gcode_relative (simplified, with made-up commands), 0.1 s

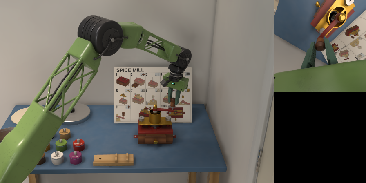R 954 -146 196, -4 4 -100, -7 100 5, 27. Base. Camera -285 -900 1002, 70 55 -46, 61 -79 -1

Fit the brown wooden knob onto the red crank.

G91 G1 X0.3 Y-0.1 Z-1.8 A0.2 B-0.4 C7.4 S0.0
